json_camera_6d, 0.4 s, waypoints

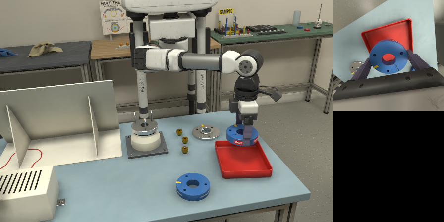R 235 67 917, 3 89 46, -2 46 -89, 95. Base. Camera 588, -4 -89 -45
{"arm": {"position": [0.235, 0.067, 0.917], "rotation": [0.999, -0.023, -0.031, -0.017, 0.458, -0.889], "gripper": 0.095}, "base": [0.000, 0.000, 0.000]}

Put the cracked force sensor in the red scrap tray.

{"arm": {"position": [0.235, 0.106, 0.936], "rotation": [0.999, -0.039, -0.009, 0.010, 0.455, -0.890], "gripper": 0.082}, "base": [0.000, 0.000, 0.000]}
